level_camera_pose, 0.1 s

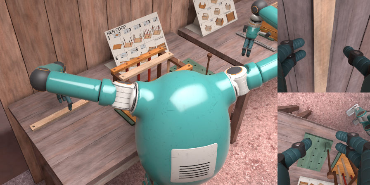R 545 854 1303, -1 100 0, -48 0 -88, 41, tips 0 -30 145, 12 28 147, -12 29 146. L -405 1117 1203, 0 100 -1, 64 -1 -77, 67, tips 0 43 145, 12 -41 147, -12 -40 147. Base. Camera 1179, -1 65 76, 100 1 0
R636714576499600500452500412041t500500500i500500500m500500500 L399779551500600499564499423067t500500500i500500500m500500500 B500500500

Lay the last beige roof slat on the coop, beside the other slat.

R636713576499600500452500412041i500501500m500501500 L391784544500600499564499423057t500495500i500505500m500505500
